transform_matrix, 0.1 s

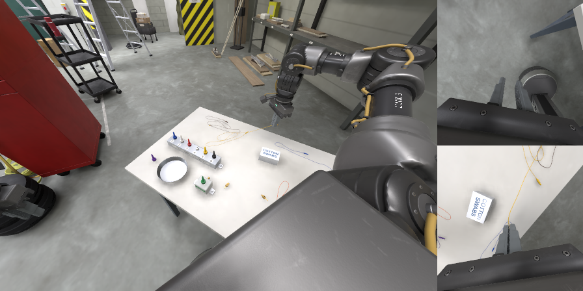R 444 -565 144, -1 0 -100, 96 -29 -1, 1. L 531 354 142, 0 0 -100, -31 -95 0, 22. Base. Head -32 48. Camera 118 -43 599, 57 -35 -74, -53 -85 0
right matrix: 0.291 0.957 -0.006 0.444 0.957 -0.291 0.004 -0.565 0.002 -0.007 -1.000 0.144; gripper: 0.001
left matrix: 0.952 -0.306 -0.002 0.531 -0.306 -0.952 -0.001 0.354 -0.002 0.001 -1.000 0.142; gripper: 0.022
base: 0.000 0.000 0.000
head: -0.558 0.836

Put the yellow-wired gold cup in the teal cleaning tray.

right matrix: 0.292 0.957 -0.004 0.443 0.957 -0.292 0.004 -0.566 0.002 -0.005 -1.000 0.145; gripper: 0.000
left matrix: 0.952 -0.306 -0.001 0.531 -0.306 -0.952 -0.001 0.354 0.000 0.001 -1.000 0.142
base: -0.052 0.001 -0.057
